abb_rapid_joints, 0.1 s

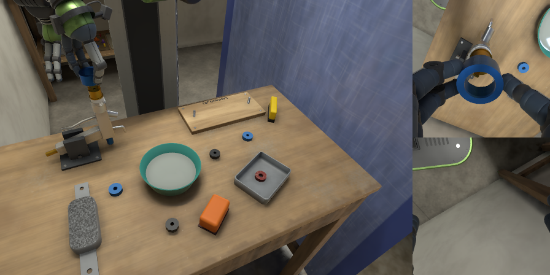R joints 0 -42 122 0 -110 0, 156 -221 106, 18 0 -98, 98 0 18, 126, tips 0 -75 146, 12 74 147, -12 74 147. L joints -50 7 105 -43 -111 -98, 396 -45 237, 0 0 -100, 67 75 0, 36, tips 0 27 145, 12 -26 146, -12 -26 146. Torso joints 816. Camera 923 180 563, -71 6 -70, 3 100 6
T_ROB_R: MoveAbsJ [-0.3,-42.4,122.4,0.1,-109.7,0.4], vmax, fine, tool0;
T_ROB_R: g_MoveTo 126.1;
T_ROB_R: Set_thumb [0.0,-74.9,145.6];
T_ROB_R: Set_index [11.5,73.7,146.7];
T_ROB_R: Set_middle [-11.5,73.7,146.7];
T_ROB_L: MoveAbsJ [-49.9,6.8,104.6,-43.2,-111.1,-98.1], vmax, fine, tool0;
T_ROB_L: g_MoveTo 35.6;
T_ROB_L: Set_thumb [0.0,26.9,144.5];
T_ROB_L: Set_index [11.5,-25.9,146.3];
T_ROB_L: Set_middle [-11.5,-25.7,146.4];
Set_torso [816.0];

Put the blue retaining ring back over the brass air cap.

T_ROB_R: MoveAbsJ [-0.4,-42.5,122.4,0.1,-109.7,0.5], vmax, fine, tool0;
T_ROB_R: Set_index [11.5,73.6,146.8];
T_ROB_R: Set_middle [-11.5,73.6,146.7];
T_ROB_L: MoveAbsJ [-49.9,6.2,102.9,-42.6,-109.4,-96.4], vmax, fine, tool0;
T_ROB_L: g_MoveTo 21.2;
T_ROB_L: Set_thumb [0.0,15.3,141.2];
T_ROB_L: Set_index [11.5,-15.2,143.3];
T_ROB_L: Set_middle [-11.5,-15.1,143.5];
